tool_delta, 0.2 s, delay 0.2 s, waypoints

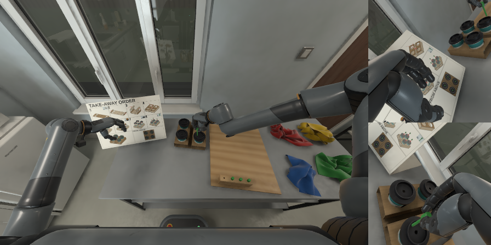R 77 540 429, 0 100 -1, -58 1 82, 4, tips 18 37 123, 25 59 125, 6 55 124, -14 43 57. L -341 519 379, 21 97 13, -60 23 -77, 44, tips 17 -17 124, 26 -77 124, 6 -77 124, -15 -77 121. Base. Head 0 49. Camera 723, 0 75 66, 100 0 0

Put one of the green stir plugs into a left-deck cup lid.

R486636503499500498496t502513496i499492498m500495497r500500500 L500501500500501500501t500500500i500501500m500501500r500500500 B500500500 E500500
